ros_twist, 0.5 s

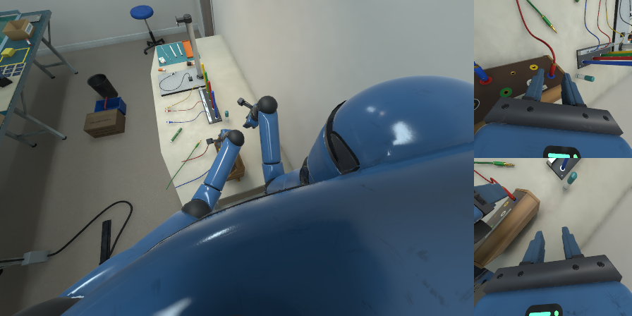R 517 -332 1040, 46 5 -88, 62 -74 28, 36. L 533 -180 964, 60 8 -80, 72 -49 49, 36. Camera 85 -30 1685, 39 -22 -90, -49 -87 0

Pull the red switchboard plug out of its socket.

right_twist: {linear: {x: -0.001, y: 0.000, z: -0.001}, angular: {x: 0.01, y: 0.00, z: -0.01}}
right_gripper: {position: 0.036}
left_twist: {linear: {x: 0.013, y: 0.002, z: -0.019}, angular: {x: 0.00, y: 0.00, z: -0.02}}
left_gripper: {position: 0.036}
